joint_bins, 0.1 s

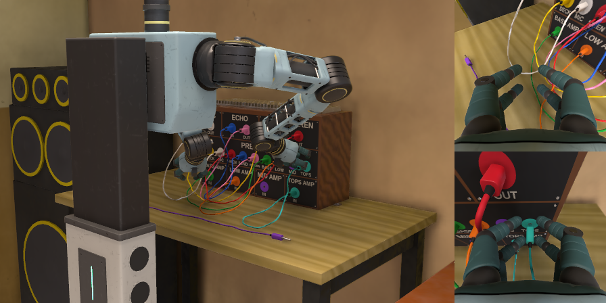R joints 85 22 -123 102 7 -72 -151, 576 -70 157, 89 0 -46, 0 -100 0, 21, tips 19 -20 131, 19 17 131, -19 15 130, -19 -15 130. L joints 80 21 -130 118 41 -115 -106, 374 219 114, 51 68 -53, 80 -61 -1, 24, tips 19 20 131, 19 -20 131, -19 -20 131, -19 20 131. Torso joints 782. Base. Camera -918 -1090 511, 74 65 -18, 66 -75 0

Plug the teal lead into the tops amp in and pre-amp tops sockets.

126 126 127 127 122 123 131 54 128 128 128 128 128 128 128 128 128 128 127 129 128 128 128 128 128 128 128 55 128 128 128 128 128 128 128 128 128 128 128 128 128 128 128 128
